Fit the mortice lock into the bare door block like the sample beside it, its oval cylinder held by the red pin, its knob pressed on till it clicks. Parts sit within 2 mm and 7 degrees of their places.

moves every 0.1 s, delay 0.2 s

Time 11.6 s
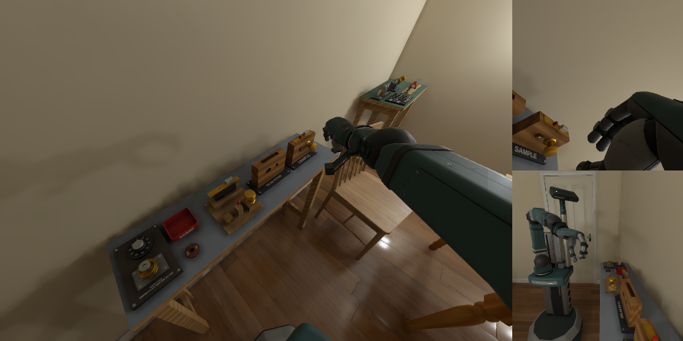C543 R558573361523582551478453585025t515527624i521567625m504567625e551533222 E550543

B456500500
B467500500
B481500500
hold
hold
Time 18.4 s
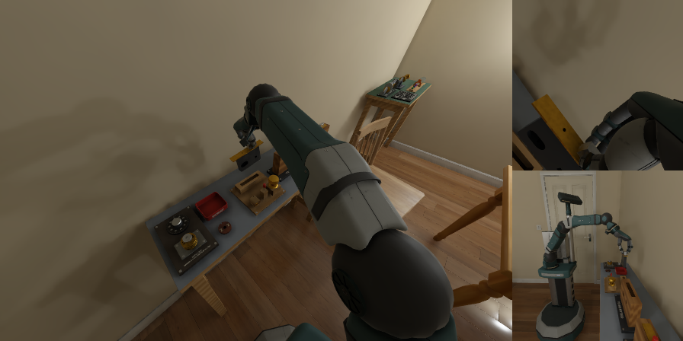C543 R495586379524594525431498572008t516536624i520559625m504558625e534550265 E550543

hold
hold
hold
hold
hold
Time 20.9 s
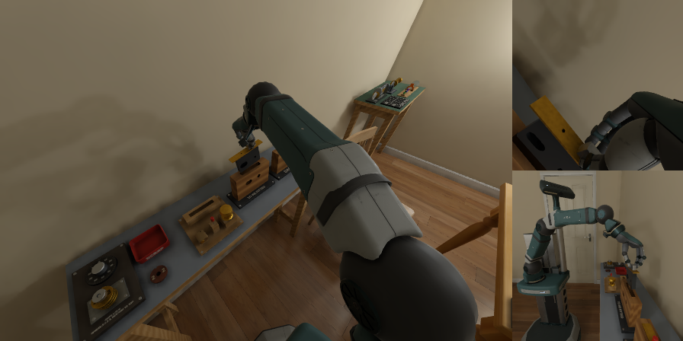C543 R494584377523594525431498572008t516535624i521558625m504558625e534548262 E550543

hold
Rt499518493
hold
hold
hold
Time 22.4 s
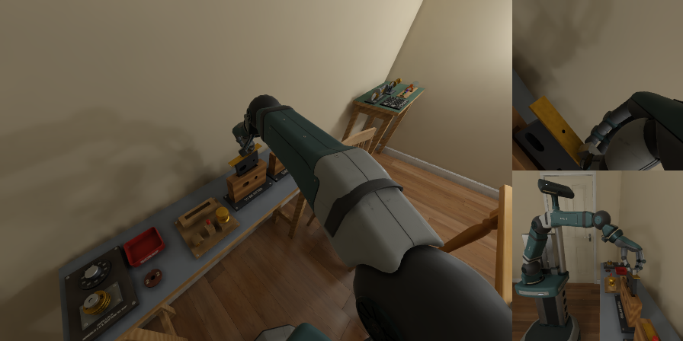C543 R494588376521593529432492573008t515535624i521558625m504558625e535545259 E550543

R503499496500500500500
R502499496
R499499499499500500500
R496500502498500500500
R496500503
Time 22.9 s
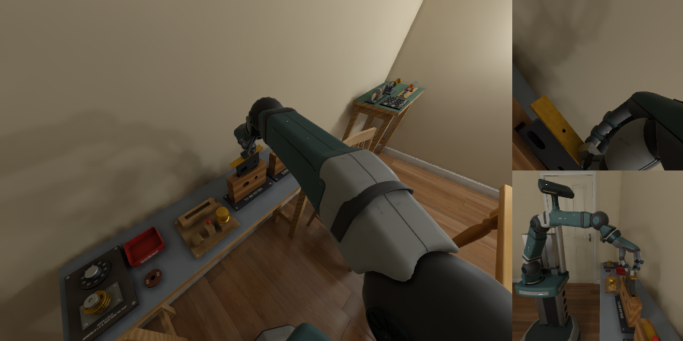C543 R495589374521593530432492573008t515535624i521558625m504558625e536544257 E550543

hold
hold
hold
R496499499496500499500
R493499500493500498500
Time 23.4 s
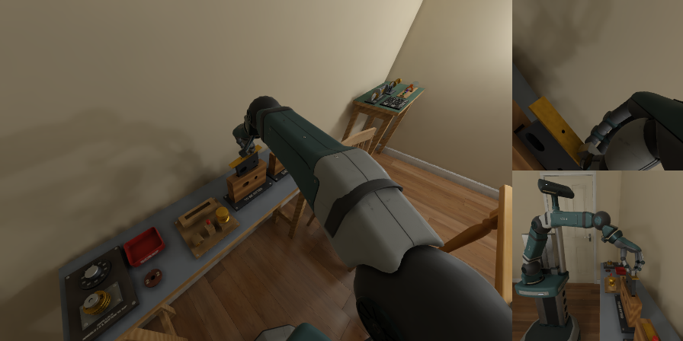C543 R494589375521594528432494573008t515535624i521558625m504558625e535545259 E550543

R495501501494500499500
R499502500
R502502500499501500500
R502504501
R502506502
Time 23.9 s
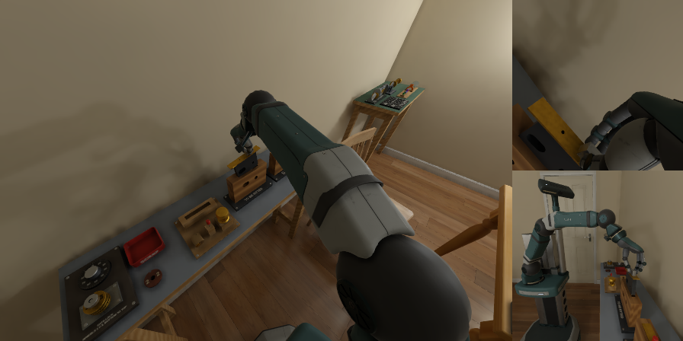C543 R492590375523595521432500573008t515535624i521558625m504558625e533549263 E550543

R503506502
R502504501
R501501500
hold
hold
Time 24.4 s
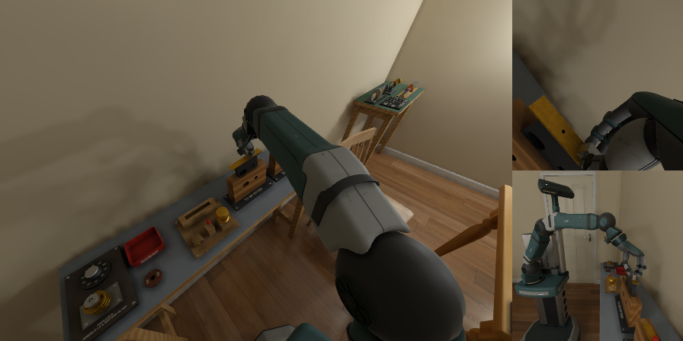C543 R493593377523595520433501574008t515535624i521558625m504558625e534549264 E550543

hold
hold
R501498499
hold
R501498499500500500500t501519494
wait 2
R502505501
R504513503501500500500
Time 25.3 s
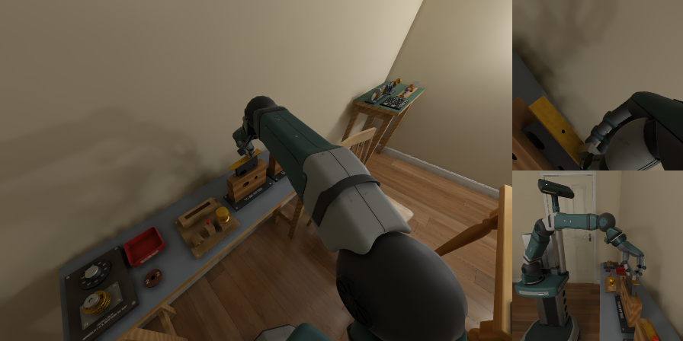C543 R494593376523595520433501574008t515535625i521558625m504558625e534549264 E550543

R504519503
R502522501501500500500
R501521500
R501519500
R501513500
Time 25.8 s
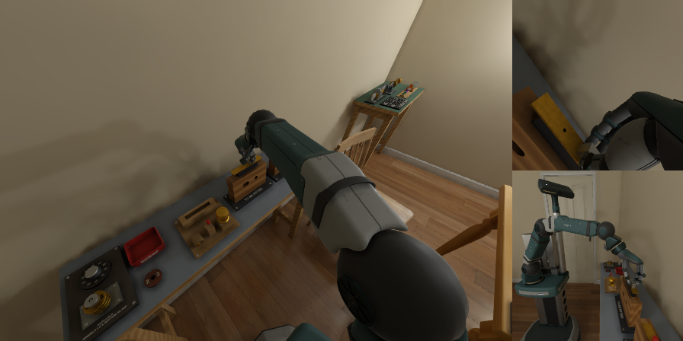C543 R495603378523595521433500574008t515535625i521558625m504558626e534549264 E550543

R501508500501499499500
R501503500
R501500499500500500500
hold
hold
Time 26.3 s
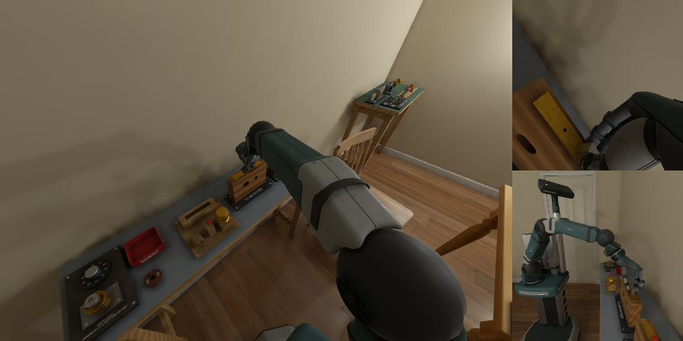C543 R495608378524595522432500574008t515535625i521558625m504558626e534549264 E550543

R501500500t501514495i499491497m501495498
Rt500505498i500497499m500498499
Rt500499500i500501500m500501500
Rt500497500i500503500m500503500
Rt500495500i500505500m500505500
Rt500493499i500508500m500507499
Rt500495500i500506501m500505500
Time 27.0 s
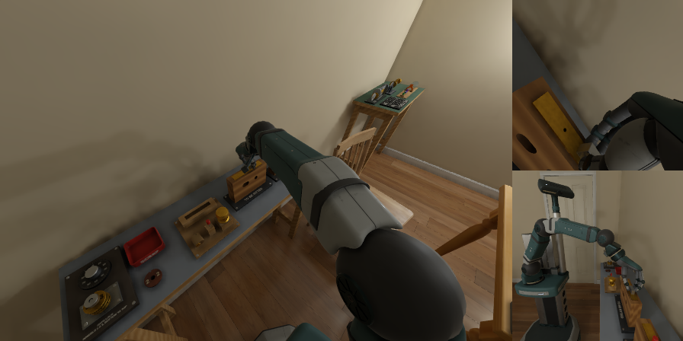C543 R495609378524595522432500574012t515533625i521560625m504560626e534549264 E550543

Ri500502501
R500498500t500496500i500503500m500504500
R500490500
R500481499t500496500i500504500m500504500
R503476498501503503500t500492500i500509500m500508500
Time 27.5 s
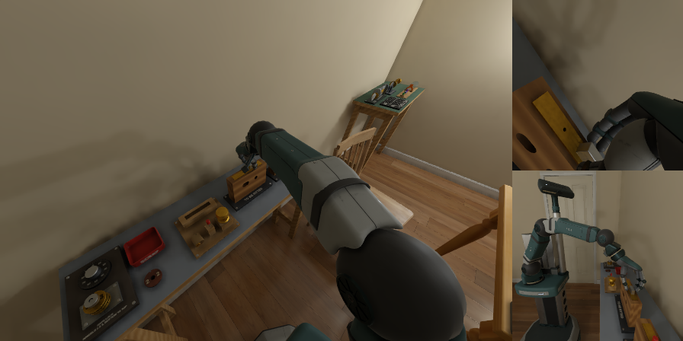C543 R495608378524595522432500574025t515527625i521566626m504567626e534549264 E550543

R507476497501507506500
R512483496501510508500
R514493495501513510500
R515498495502514512500
R515498494502514512500
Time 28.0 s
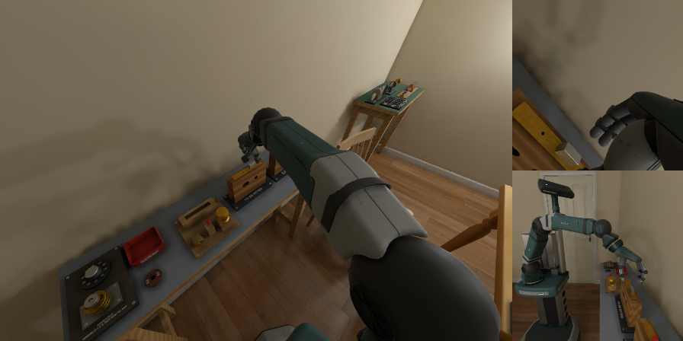C543 R498598377519596521440494579043t515518624i521576625m504576625e536546261 E550543

R516498494502514512500
R516498494502513513500
R516498494502513513500
R516498494502513513500
R516499494502513513500
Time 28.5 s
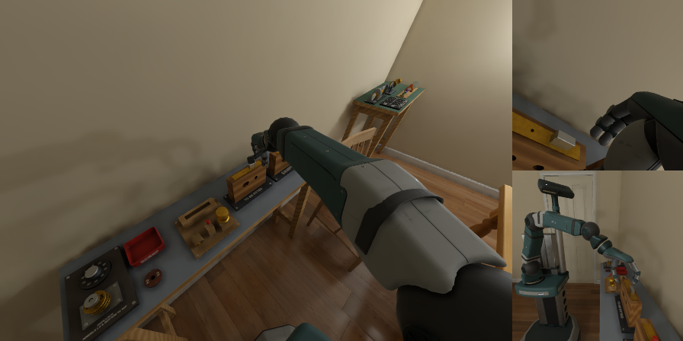C543 R505597374501597522465480591044t515517624i521577625m504576625e541541252 E550543

R516499494502512513500
R516498494502512513500
R516498494502512514500
R516499494503512514500
R517499494503512514500
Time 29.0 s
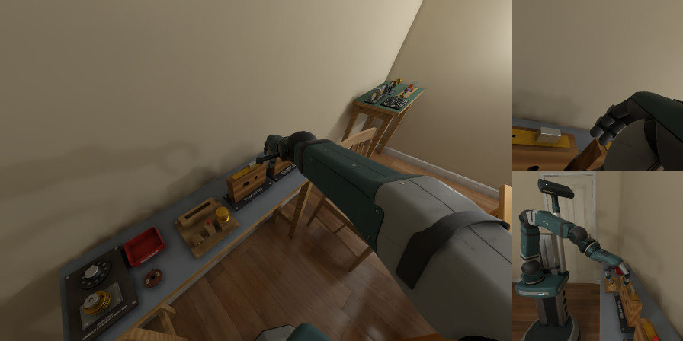C543 R512596371483594528494471595044t515517624i521577625m504576625e545537244 E550543

R516499493503511514500
R516500493503511514500
R516500493503511514500
R516500493503510514500
R516500494504510515500
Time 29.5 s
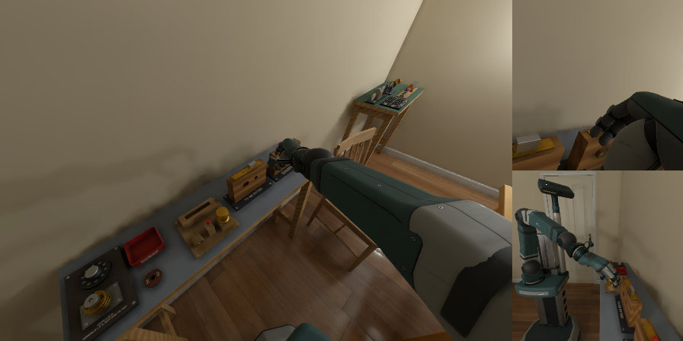C543 R520595367466585539524468592044t515517624i521577625m504576625e548535237 E550543

R516502494504510515500
R516506494504510515500
R515510495504509516500
R514516497504509516500
R514521498504508515500
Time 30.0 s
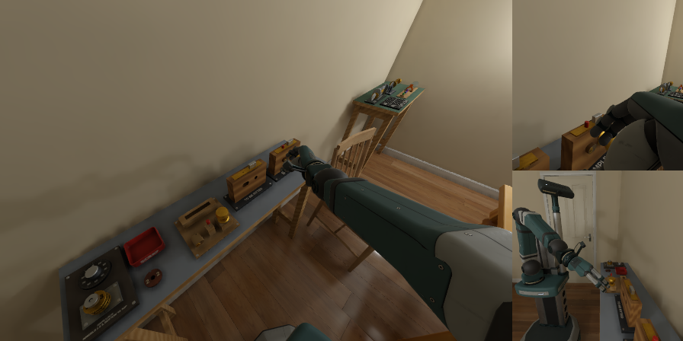C543 R528596364452570553549472582044t515517624i521577625m504576625e549534232 E550543

R514527498504508516500
R513532499504508516500
R512539501504507516500
R511544503505507516500
R510543503505506515500
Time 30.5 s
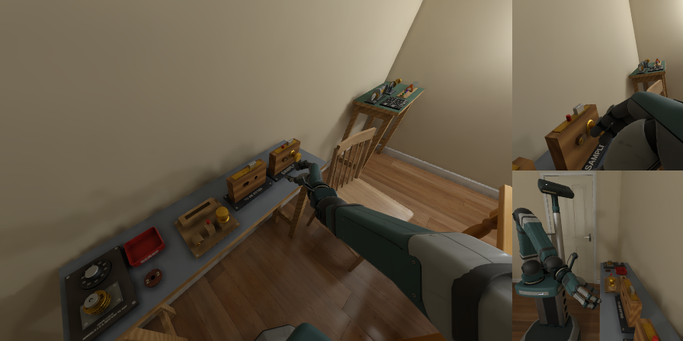C543 R534607364443549566568484571044t515517624i521577625m504576625e550535238 E550543

R508537502504504512500
R506529502503503509500
R505521502502502507500
R503511501
hold
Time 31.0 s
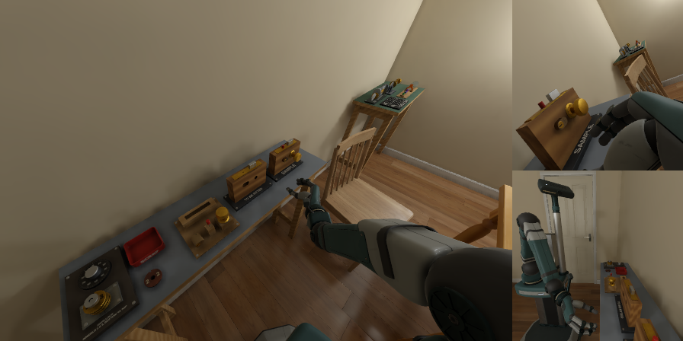C543 R539627365440529574577497564044t515517624i521577625m504576625e550543257 E550543

R501500499500500500500
hold
hold
B495500500
B486500500
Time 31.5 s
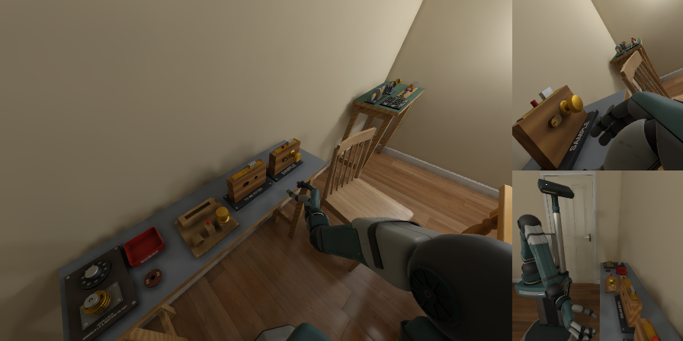C543 R540630365440527575578499563044t515517624i521577625m504576625e550545260 E550543

B475500500
B466500500
B458500500
B450500499
B443500499
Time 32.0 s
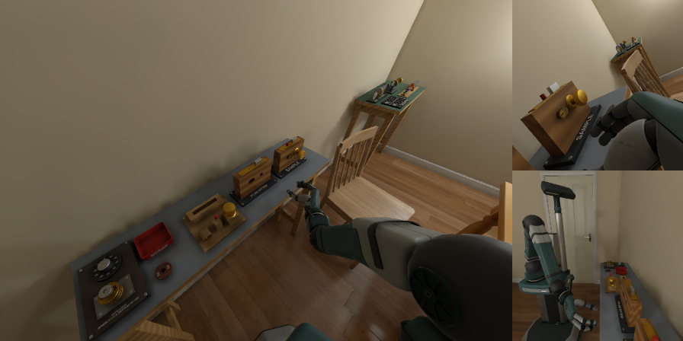C543 R539630365440527575578499563044t515517624i521577625m504576625e550545260 E550543

B438500500
B435500500
B432500500
B432500499
B433500499
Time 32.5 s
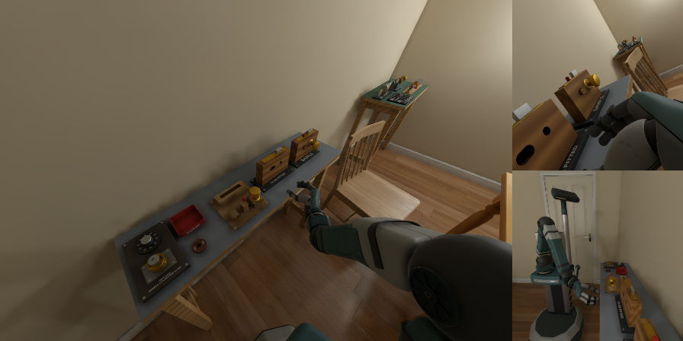C543 R539630365440527575578499563044t515517624i521577625m504576625e550545260 E550543

B436500500
B439500500
B445500500
B452500500
B460500500
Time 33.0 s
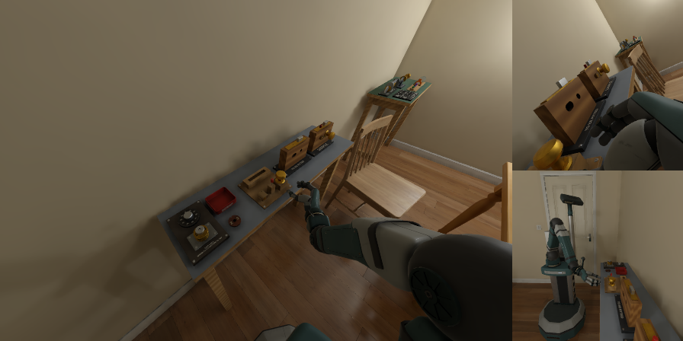C543 R540630365440527575578499563044t515517624i521577625m504576625e550545261 E550543

B468500500
B477500499
B488500500
hold
hold
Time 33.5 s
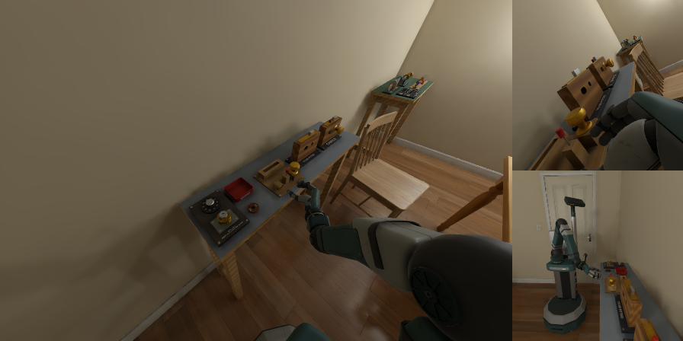C543 R540630365440527575578499563044t515517624i521577625m504576625e551545261 E550543

hold
hold
hold
hold
R493506507500499500500
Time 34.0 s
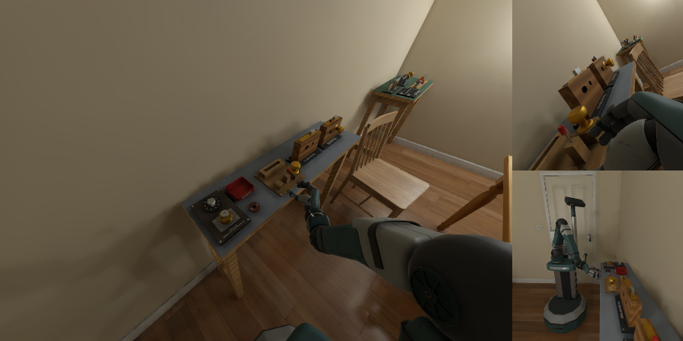C543 R540630365440527575578499563044t515517624i521577625m504576625e550545260 E550543

R486512513500497500500
R483514516500497501500
R484513515500497501500
R487510512
R490507510500498500500
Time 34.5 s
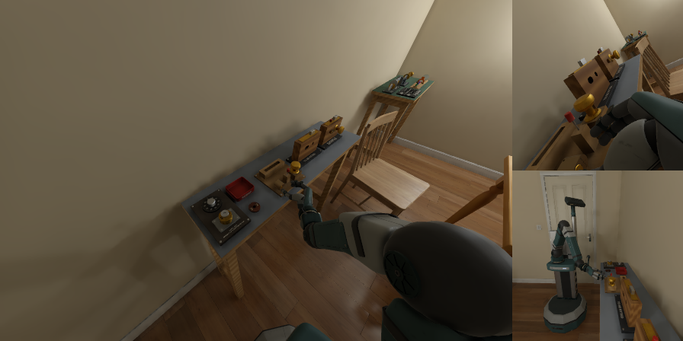C543 R534635371437526573576499566044t515517624i521577625m504576625e548548266 E550543

R492504508
R493503508500499501500
R496502505
hold
hold
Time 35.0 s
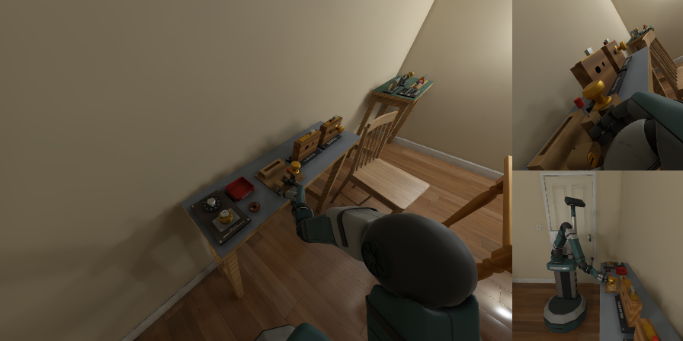C543 R529638376435526571574500568044t515517624i521577625m504576625e546553271 E550543

R500500499t500506500i500495500m500495500
hold
R500500500i500495500m500495500
Rt500504500i500495500m500495500
Rt500504500i500495500m500495500
Rt500504500i500495500m500495500
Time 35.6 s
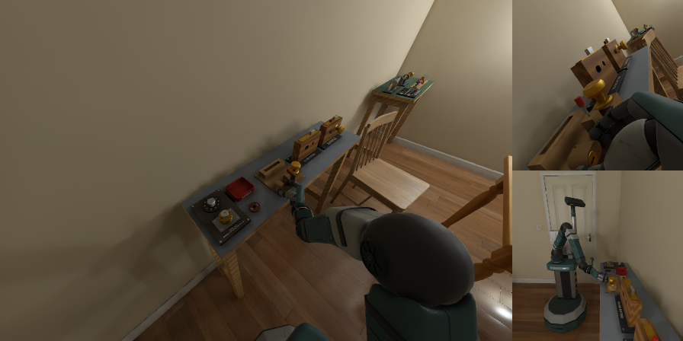C543 R529638376435526571574500568034t515523624i521572625m504572625e546553272 E550543

Rt500504500i500495500m500495500
Rt500501500i500499500m500499500
Rt501507498i499496499m500498499
Rt501513496i499493498m500497498
Rt501517495i499490497m501495498
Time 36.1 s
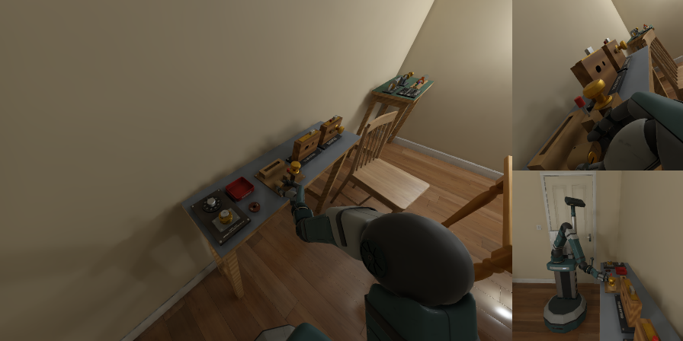C543 R529638376435526571574500568028t515524625i522567626m504567626e546553272 E550543

hold
Ri500490497m501494498
Rm500494498
hold
hold
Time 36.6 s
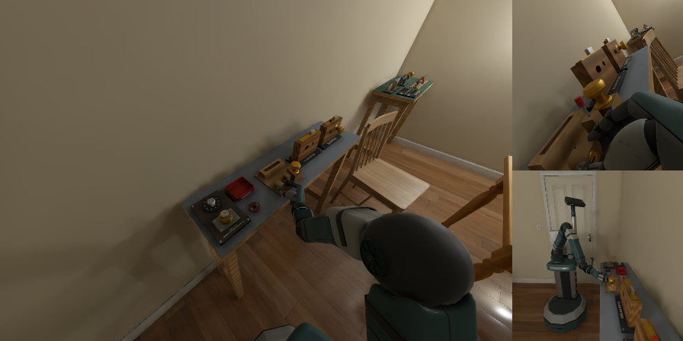C543 R529638376435526571574500568025t515527624i521566625m504567625e546553272 E550543

hold
R500500500
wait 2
R500492500
R500481499
R502470497
R505464497501501500500
R508464504502502501500
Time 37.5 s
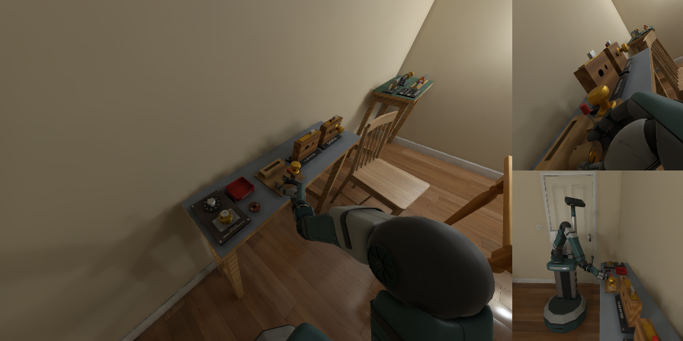C543 R529633376435526571574500568025t514527624i522566625m504567625e546551269 E550543

R509469511503502502500
R508477513503502503500
R507485512503502503500
R505493507
hold
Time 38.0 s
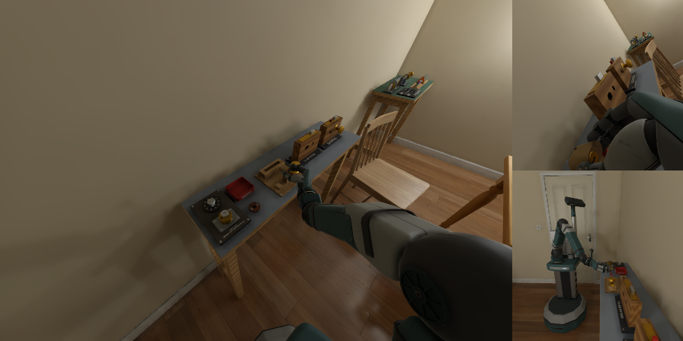C543 R533617380436521574576500565025t514527624i522566625m504567625e548545261 E550543

R501499500
hold
Rt503515497 B501500500
B508500500
B521500500
B536500500
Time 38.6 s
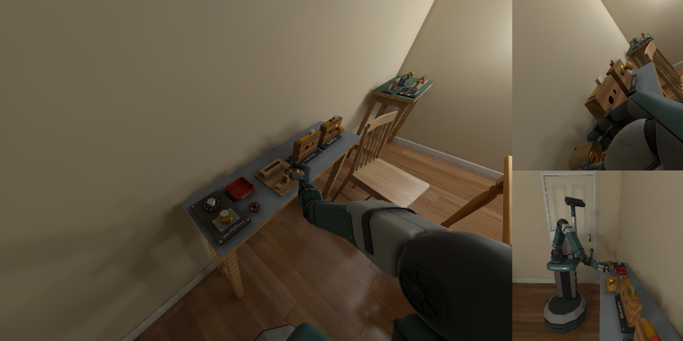C543 R534616381437519575576500565025t515527624i522566625m504567625e549545261 E550543

B548500500
B555500500
B558500500
B558500500
B552500501
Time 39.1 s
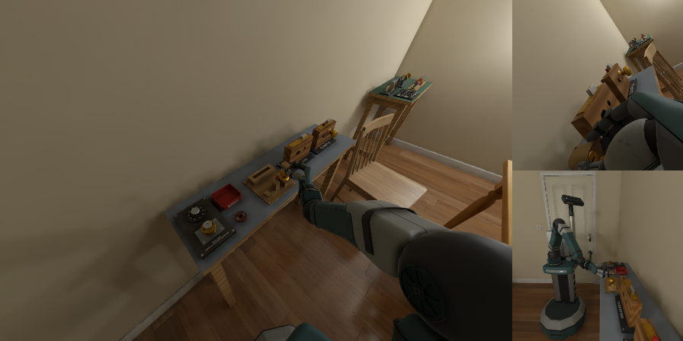C543 R534616381437519575576500565025t515527624i522566625m504566625e549545261 E550543

B543500501
B531500500
B516500500
hold
hold
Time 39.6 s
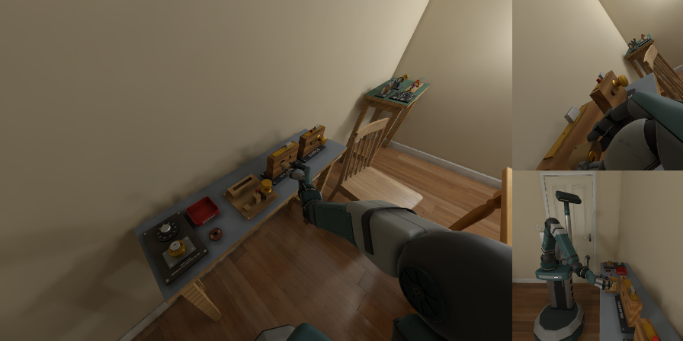C543 R533616381436519575576500565025t515527624i522566625m504566625e548545261 E550543

hold
hold
hold
R500500501
R503507507
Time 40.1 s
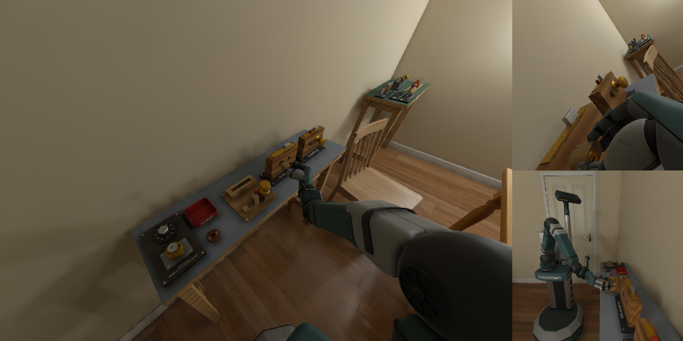C543 R534616381436519575576500565025t515527624i522566625m504566625e548545261 E550543

R506513513500501499500
R507517516499501499500
R506516517499501499500
R502512515
R498507512
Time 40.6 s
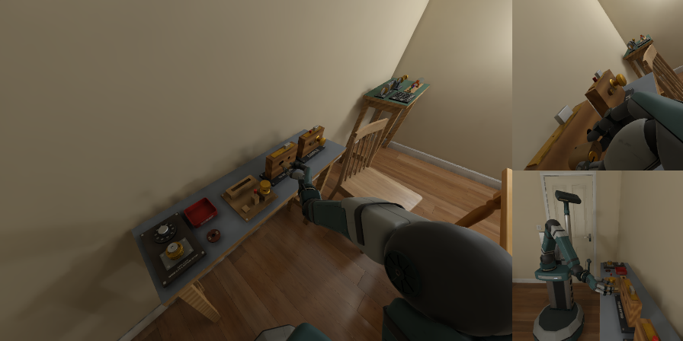C543 R536621386438521575577499564025t515527624i522566625m504566625e549549267 E550543

R497503508
R497500505500500500500
R498499503
R498499502
R498500502500500500500
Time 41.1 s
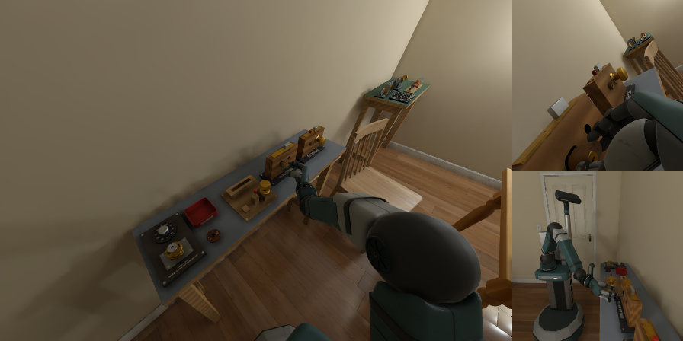C543 R535625392437521575577499564025t515527624i522566625m504566625e548553272 E550543

R497500503
R497499503
R497499503500500500500
hold
hold
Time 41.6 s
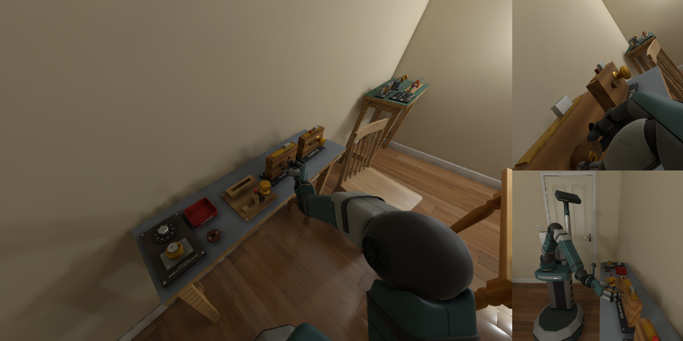C543 R534624394437521575576499565025t515527624i522566625m504566625e548554273 E550543

R500500500501500500500
hold
Rt501515496
hold
R500499501
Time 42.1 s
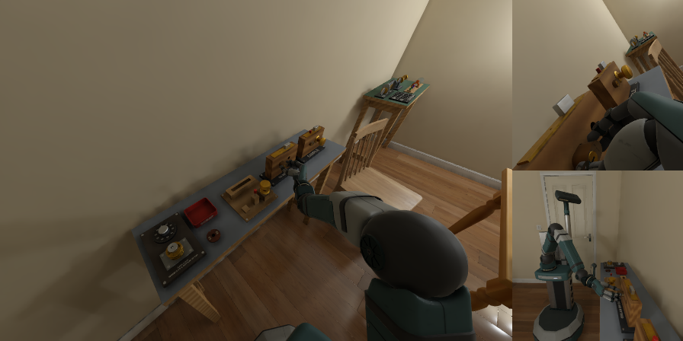C543 R533625394437521574576499565025t515527624i522566625m504566625e548555274 E550543

R499499502
R498499502
R498499502
R497500502500500500500
R497500502t501512497i499493498m501496498
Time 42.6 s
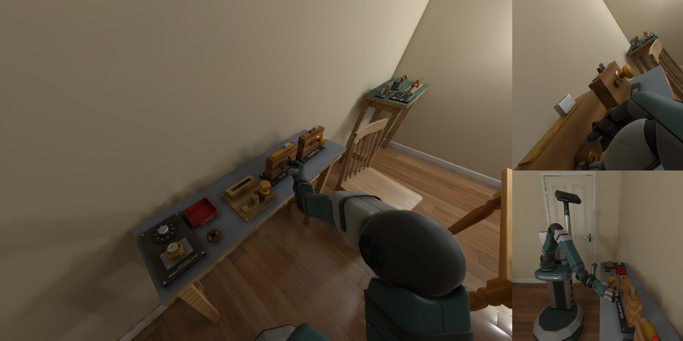C543 R533624395436521574576499565025t515527624i522566625m504566625e548555274 E550543

R499499502500500500500t500504499i500498499m500498499
Rt500499500i500501500m500501500
R500500500t500497500i500503500m500503500
Rt500495500i500505500m500505500
Rt501491500i500509500m500509500
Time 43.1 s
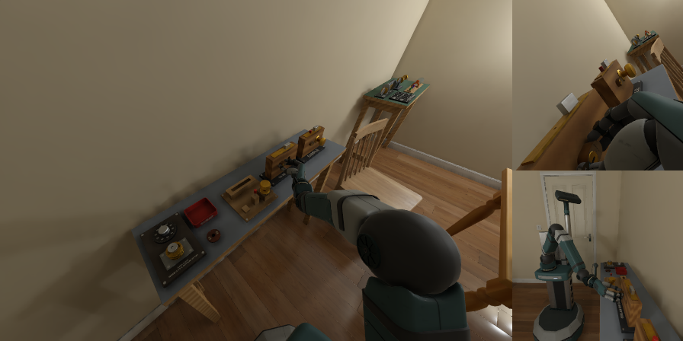C543 R532624396436521574576499565027t515526624i522567625m504567625e547555275 E550543

Rt501493500i500507500
Rt500496500i499504500m500504500
hold
hold
R501500498t500501500
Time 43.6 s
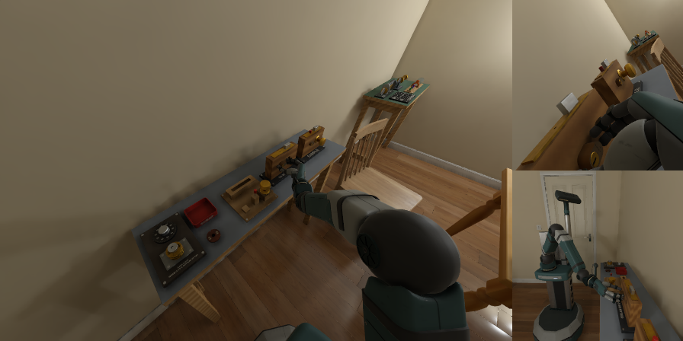C543 R532624396436521574576499566044t515517625i521576625m504576625e547556275 E550543

R507500493500501499500
R514499489500502499500
R518500497500503500500
R518501508500503500500
R512502512
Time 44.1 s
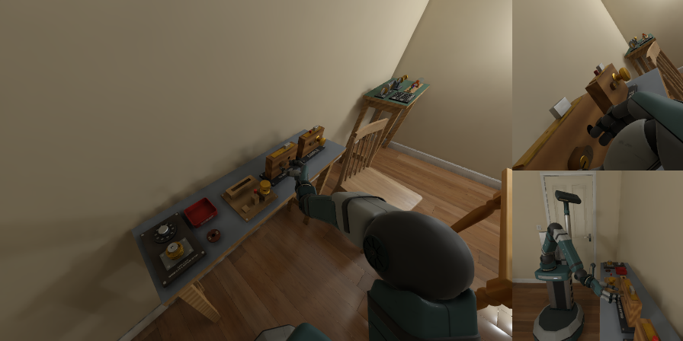C543 R536624393438521575577498564043t515518624i521576625m504576625e548554273 E550543

R506500509
R501499507
R498500506
R497500505
R497499504
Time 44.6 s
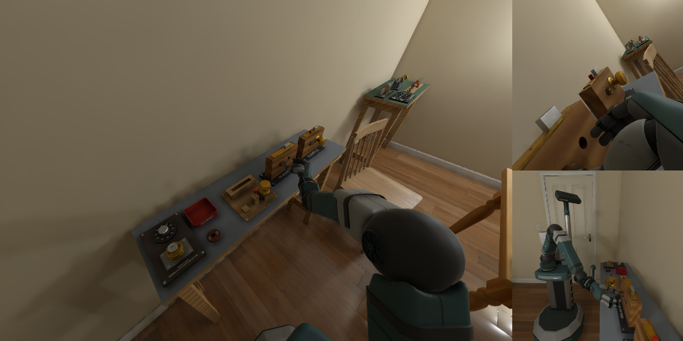C543 R539625398439521577578498562043t515518624i521576625m504576625e550556275 E550543

R498500502
R499500502500500500500
hold
Rt502498500
R501501501t502504500i500495500m500494500
R506498496500501499500i500490500m500490500
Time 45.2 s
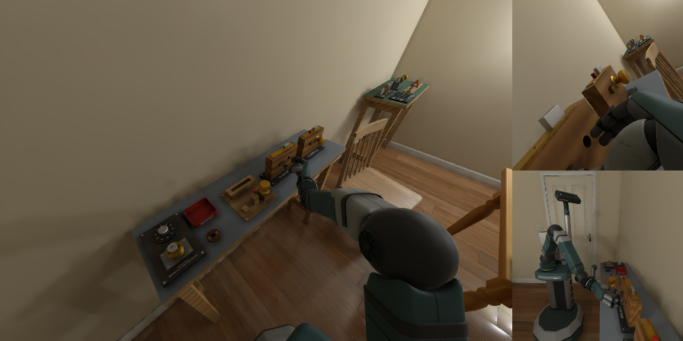C543 R538625399439521576578498563042t514520624i521576625m504576625e549557276 E550543

R511495488500502498500m500495500
R510492479498501496500t500503500i500496500m500495500
R502490474496499492500t500503500i500498500
R490491475494496488500
R480492477493494486500t500503500
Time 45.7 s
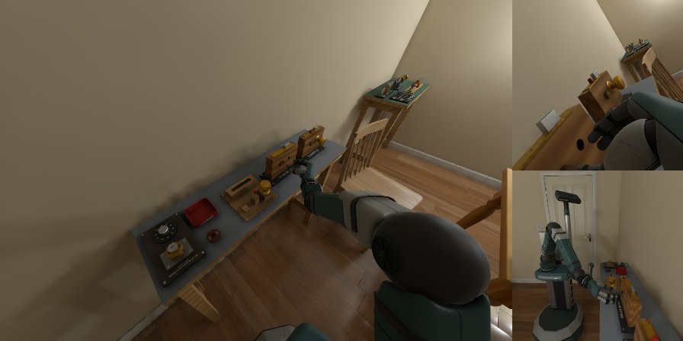C543 R541622393441526576578496562029t515524624i521567625m504568625e550553272 E550543

R476493478493492485500i500498500m500499500
R475492478493491485500t500502500i500500501
R475493479493491486500t500504499i500497499m500498499
R475493479494491486500t500499500i501500500m501500500
R475493479494490486500t500500501i500501500
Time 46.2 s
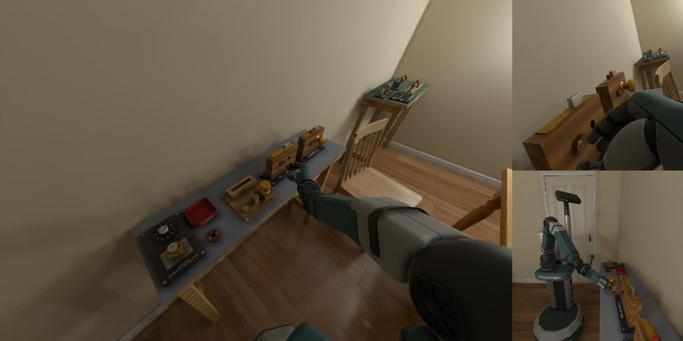C543 R531619380442550564567485573024t515527624i521566626m504566625e548544259 E550543

R475493479494489486500t500499501m500501501
R475493480494489486500i500501500
R475493480495489486500
R476494480495488487500
R476494480495488487500
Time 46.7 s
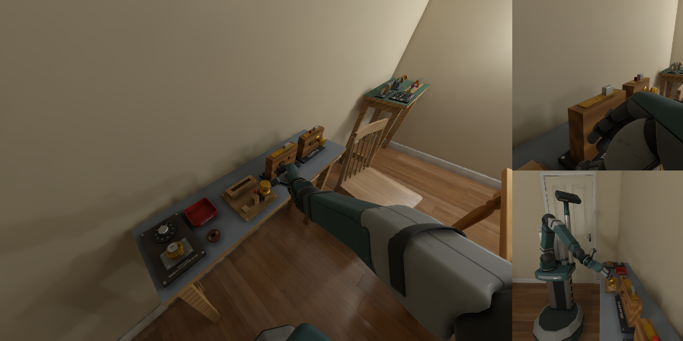C543 R518616368448571547547478586024t515527625i521566625m504566626e546538247 E550543

R476494481496488487500
R476494481496487488500
R476494481496487488500
R477494481496487488500
R477494481496487488500
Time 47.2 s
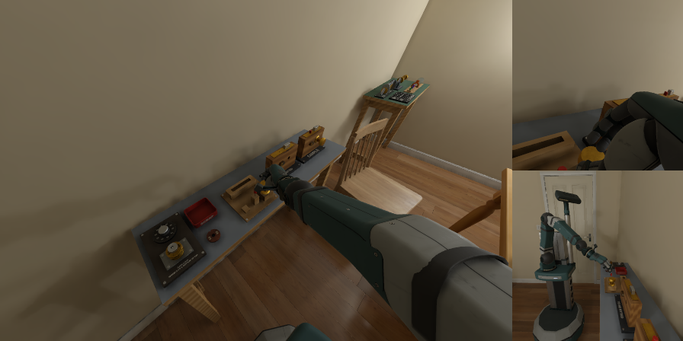C543 R506614357459586530520477595024t515527625i521566625m504566626e545536239 E550543

R476495481497486488500
R477495481497486489500
R477495481497486489500
R477496482497486489500
R477498484498486490500
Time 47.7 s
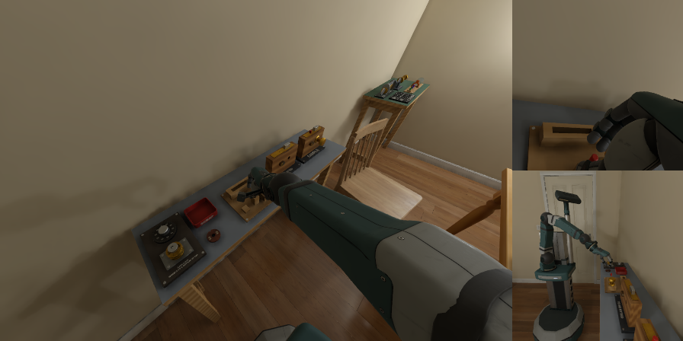C543 R495611346474595515490482598024t515527625i521566625m504566626e544535234 E550543

R476501488498486490500
R475504490497485489500
R476507494497486489500
R477508496498487491500
R480508497498489493500
